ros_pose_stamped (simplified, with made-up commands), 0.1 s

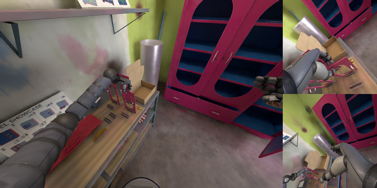R 366 -367 1386, 52 78 -33, 82 -57 -4, 96, tips 15 -12 123, 21 106 124, 4 106 125, -13 107 122, -28 104 102. L 683 125 1090, 2 -1 -100, -86 50 -2, 18, tips 15 -30 124, 24 -63 125, 6 -63 125, -10 -40 65, -21 -39 59. Base. Camera 133 2 1568, 73 2 -68, 3 -100 0
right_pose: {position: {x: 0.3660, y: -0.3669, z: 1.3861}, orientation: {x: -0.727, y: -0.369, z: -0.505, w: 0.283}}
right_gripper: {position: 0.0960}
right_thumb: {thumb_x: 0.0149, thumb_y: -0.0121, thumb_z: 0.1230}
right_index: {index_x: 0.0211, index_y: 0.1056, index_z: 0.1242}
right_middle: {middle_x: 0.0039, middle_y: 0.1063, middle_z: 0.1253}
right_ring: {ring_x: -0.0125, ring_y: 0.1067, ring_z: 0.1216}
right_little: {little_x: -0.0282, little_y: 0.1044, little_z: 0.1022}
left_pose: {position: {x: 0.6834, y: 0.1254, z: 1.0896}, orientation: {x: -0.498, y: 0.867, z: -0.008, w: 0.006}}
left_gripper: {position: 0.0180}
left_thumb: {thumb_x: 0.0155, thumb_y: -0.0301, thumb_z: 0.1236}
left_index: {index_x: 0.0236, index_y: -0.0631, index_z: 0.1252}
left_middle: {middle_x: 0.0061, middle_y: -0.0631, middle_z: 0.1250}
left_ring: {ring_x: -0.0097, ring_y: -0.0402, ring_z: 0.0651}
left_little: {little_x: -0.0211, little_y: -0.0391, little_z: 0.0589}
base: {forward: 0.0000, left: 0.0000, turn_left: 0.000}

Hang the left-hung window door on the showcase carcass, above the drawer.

right_pose: {position: {x: 0.3659, y: -0.3668, z: 1.3861}, orientation: {x: -0.727, y: -0.369, z: -0.505, w: 0.283}}
right_thumb: {thumb_x: 0.0149, thumb_y: -0.0120, thumb_z: 0.1231}
left_pose: {position: {x: 0.6833, y: 0.1255, z: 1.0888}, orientation: {x: -0.498, y: 0.867, z: -0.008, w: 0.006}}
left_gripper: {position: 0.0215}
left_thumb: {thumb_x: 0.0154, thumb_y: -0.0284, thumb_z: 0.1248}
left_index: {index_x: 0.0238, index_y: -0.0652, index_z: 0.1252}
left_middle: {middle_x: 0.0061, middle_y: -0.0652, middle_z: 0.1253}
left_ring: {ring_x: -0.0097, ring_y: -0.0402, ring_z: 0.0666}
left_little: {little_x: -0.0213, little_y: -0.0388, little_z: 0.0604}
